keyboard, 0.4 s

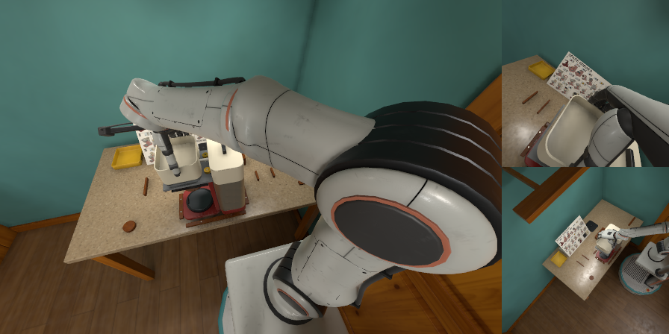R -258 466 451, 0 100 -2, -26 2 97, 136, tips 22 -19 173, 30 155 173, 6 153 176, -17 153 171, -39 144 147. Base. Camera 827, 0 77 64, 100 0 0

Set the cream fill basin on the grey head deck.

> f7 s1
